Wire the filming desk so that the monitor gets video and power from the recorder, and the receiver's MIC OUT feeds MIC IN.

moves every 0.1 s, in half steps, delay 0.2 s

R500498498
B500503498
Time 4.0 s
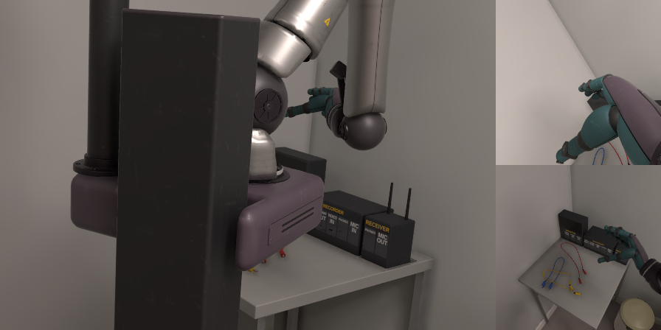C513 R528541578425519563557471577096t515488623i521606624m504606625r487607622l472604602e545458504

B502511492
B504522485
R494500501 B506532477
B508542470
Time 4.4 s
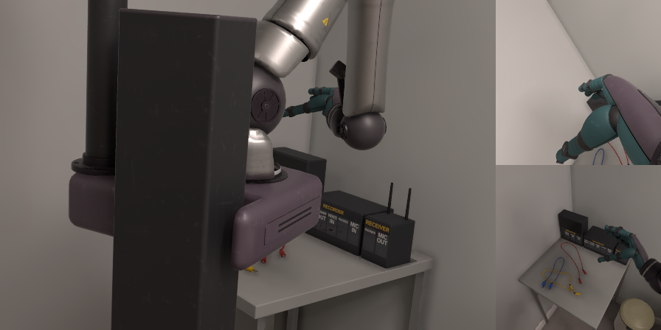C513 R529541579426518564558471576096t515488623i521606624m504606625r487607622l472604602e544458505

B510550464
B511557459
B512561456
B513564453
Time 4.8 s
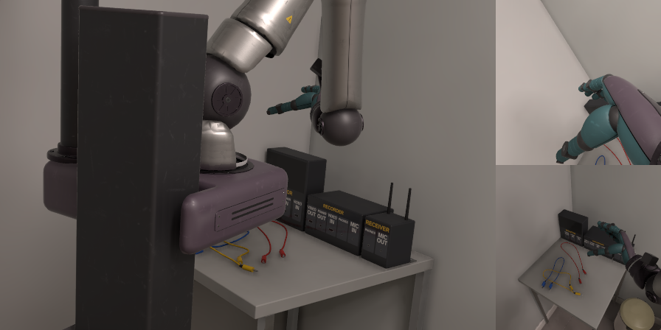C513 R524541588432519571565471570096t515488623i521606624m504606625r487607622l472604602e534458512

B514566452
B514566452
B514564454
B512559457
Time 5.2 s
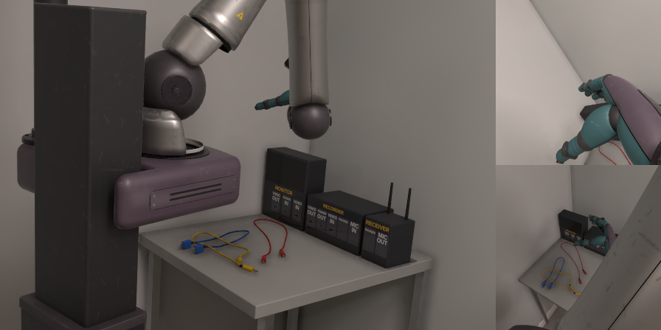C513 R520541601443519580574471560096t515488623i521606624m504606625r487607622l472604602e519458524

B511554461
B509547466
B507538472
B505528479
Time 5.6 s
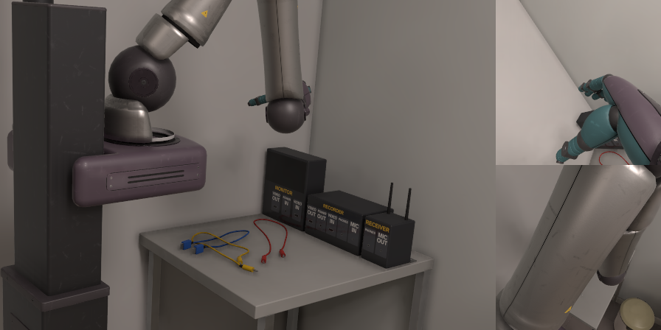C513 R517541614453519586581471550096t515488623i521606624m504606625r487607622l472604602e507458538

B504518486
B502508494
hold
hold
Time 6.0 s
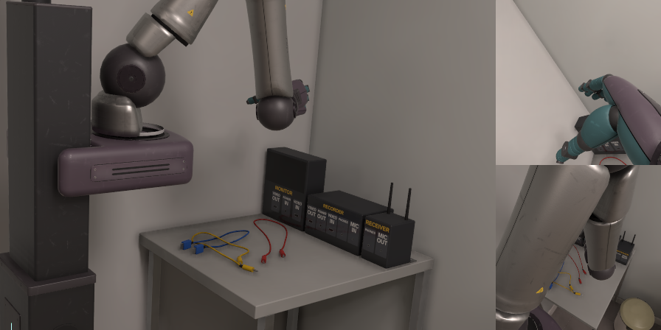C513 R517541620458519589584471546096t515488623i521606624m504606625r487607622l472604602e501458545

hold
hold
hold
hold
